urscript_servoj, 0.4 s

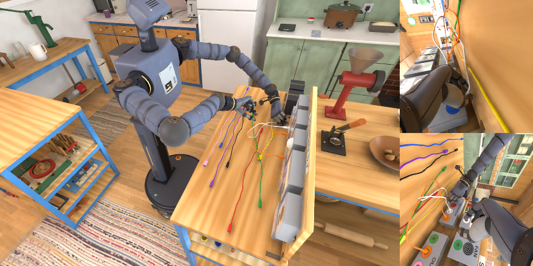R joints 95 31 -108 119 19 -43 17, 542 22 1054, 82 0 -58, 0 100 0, 12, tips 15 27 124, 15 66 125, 6 43 74, -10 40 66, -21 39 59. L joints 72 41 -108 56 5 35 4, 695 229 871, 79 -21 -57, 23 97 -3, 7, tips 14 -31 124, 15 -62 125, 6 -44 74, -10 -40 66, -22 -39 59. Torso joints 745. Base. Camera 633 -747 1691, -32 64 -70, 92 39 -7
servoj([1.6566, 0.5445, -1.8914, 2.0793, 0.3376, -0.7531, 0.2987]) # right
rq_move(223) # right
set_thumb([0.015, 0.027, 0.124]) # right
set_index([0.015, 0.066, 0.125]) # right
set_middle([0.006, 0.043, 0.074]) # right
set_ring([-0.010, 0.040, 0.066]) # right
set_little([-0.021, 0.039, 0.059]) # right
servoj([1.2517, 0.7084, -1.8889, 0.9852, 0.0922, 0.6175, 0.0615]) # left
rq_move(237) # left
set_thumb([0.014, -0.031, 0.124]) # left
set_index([0.015, -0.062, 0.125]) # left
set_middle([0.006, -0.044, 0.074]) # left
set_ring([-0.010, -0.040, 0.066]) # left
set_little([-0.022, -0.039, 0.059]) # left
set_torso([0.745])
set_base([0.000, 0.000, 0.0000])

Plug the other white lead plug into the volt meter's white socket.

servoj([1.6571, 0.5421, -1.8919, 2.0746, 0.3404, -0.7503, 0.2976]) # right
rq_move(222) # right
set_index([0.015, 0.065, 0.125]) # right
set_middle([0.007, 0.043, 0.074]) # right
set_little([-0.021, 0.039, 0.060]) # right
servoj([1.2495, 0.7020, -1.8928, 0.9731, 0.0913, 0.6232, 0.0663]) # left
rq_move(255) # left
set_thumb([0.015, -0.040, 0.124]) # left
set_index([0.016, -0.053, 0.126]) # left
set_little([-0.021, -0.039, 0.059]) # left
set_base([0.000, 0.000, 0.0001])
